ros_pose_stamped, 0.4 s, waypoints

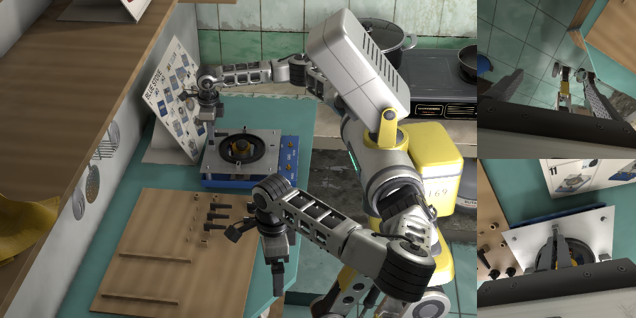R 425 -527 131, 0 0 -100, -22 -98 0, 5. L 340 250 321, 0 0 -100, 0 -100 0, 110. Base. Camera 467 1188 1338, -6 -79 -61, -99 11 -5
right_pose: {position: {x: 0.4253, y: -0.5274, z: 0.1307}, orientation: {x: -0.994, y: 0.112, z: 0.000, w: 0.000}}
right_gripper: {position: 0.0051}
left_pose: {position: {x: 0.3402, y: 0.2495, z: 0.3212}, orientation: {x: 1.000, y: 0.001, z: 0.000, w: 0.000}}
left_gripper: {position: 0.1100}
base: {forward: 0.0000, left: 0.0000, turn_left: 0.000}

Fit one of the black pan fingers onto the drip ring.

right_pose: {position: {x: 0.4253, y: -0.5273, z: 0.1211}, orientation: {x: -0.994, y: 0.111, z: -0.001, w: 0.000}}
right_gripper: {position: 0.0000}
left_pose: {position: {x: 0.3400, y: 0.2496, z: 0.3214}, orientation: {x: 1.000, y: 0.001, z: 0.000, w: 0.000}}
base: {forward: -0.0001, left: 0.0000, turn_left: 0.000}
